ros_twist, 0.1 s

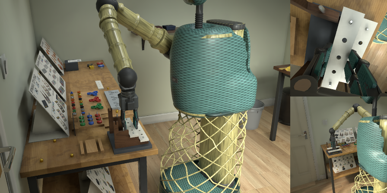R 561 194 87, 0 1 -100, -98 18 0, 39. Base. Camera 1031 1366 711, -40 -84 -36, -90 44 -3

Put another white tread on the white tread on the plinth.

twist: {linear: {x: 0.000, y: 0.000, z: 0.000}, angular: {x: 0.00, y: 0.00, z: 0.00}}
gripper: {position: 0.029}
cmd_vel: {linear: {x: 0.000, y: 0.000}, angular: {z: 0.00}}
